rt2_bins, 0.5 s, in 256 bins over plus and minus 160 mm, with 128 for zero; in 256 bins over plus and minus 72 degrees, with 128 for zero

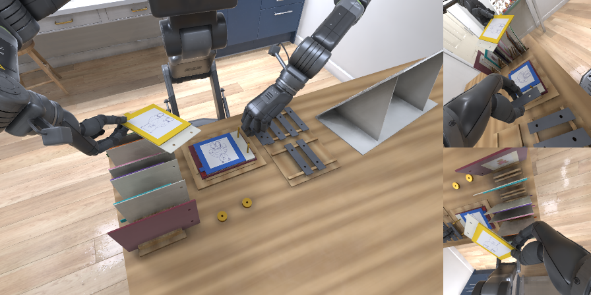R 468 -269 190, -62 71 -34, 22 -26 -94, 0, tips 15 40 124, 23 54 125, 8 53 125, -10 43 55, -22 42 51. L 470 59 72, 1 -2 -100, -19 98 -3, 20, tips 15 -30 124, 24 -64 125, 6 -65 125, -10 -40 61, -20 -37 57. Base. Camera 870 -165 556, -59 18 -79, 30 96 0

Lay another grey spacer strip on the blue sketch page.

0 128 128 128 128 128 128 255 128 128 128 128 128 128 128 128 128 128 128 128 128 128 128 125 124 128 128 128 121 243 128 128 128 128 128 128 128 128 128 128 128 128 128 128 128 128 128 128
